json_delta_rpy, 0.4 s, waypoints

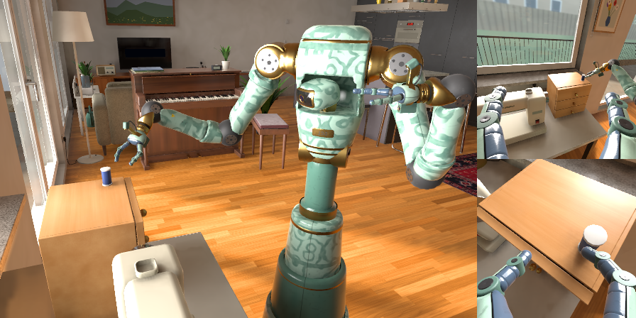R 308 -506 1088, 75 -7 -66, -10 -99 -1, 44, tips 0 -28 96, 0 27 97. L 309 105 1325, 38 -92 -7, -92 -38 3, 83, tips 0 50 96, 0 -49 97. Camera 1025 132 1447, -86 -35 -36, -38 92 2

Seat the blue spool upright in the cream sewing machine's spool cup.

{"right": {"position": {"x": -4.9, "y": -39.5, "z": -14.2}, "grip": 0.53, "thumb": {"thumb_x": 0.0, "thumb_y": -0.1, "thumb_z": 0.0}, "index": {"index_x": 0.0, "index_y": 0.7, "index_z": 0.2}}, "left": {"position": {"x": 0.1, "y": -0.1, "z": 0.2}, "rotation": {"roll": 0.0, "pitch": -0.1, "yaw": 0.0}}}
